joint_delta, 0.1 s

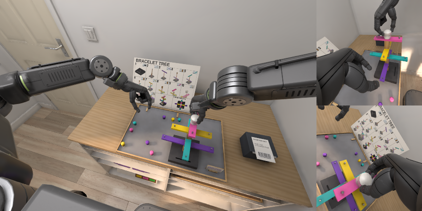R joints 131 26 -127 123 85 -45 71, 434 -39 306, -16 -7 -99, 88 44 -17, 24, tips 13 20 104, 18 59 105, 5 56 104, -8 36 47, -18 35 42. L joints 89 67 -92 111 123 -53 -8, 435 160 299, -38 -32 -87, -64 77 0, 17, tips 13 -19 105, 13 -61 106, 5 -36 62, -8 -34 56, -18 -33 50. Torso joints 805. Base. Camera 132 20 674, 65 17 -74, 26 -97 0

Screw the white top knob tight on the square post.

R501497502500503498504488t498500500i501500500m499501500r500500500l501499501 L500501500501500500499500t500500500i500500500m500500500r500500500l500500500 B500500500
